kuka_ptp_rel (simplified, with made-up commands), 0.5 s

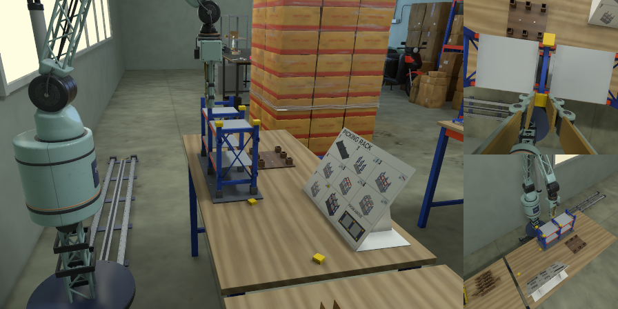R joints 9 18 118 0 43 -5, 625 -98 341, 0 0 -100, -9 -100 0, 26. Torso joints 221. Base. Camera 294 -1469 658, 28 89 -37, 96 -29 1

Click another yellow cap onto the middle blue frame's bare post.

PTP_REL {A1 0.00, A2 1.33, A3 1.02, A4 0.01, A5 -2.32, A6 -0.01}
GRIP(15.4)
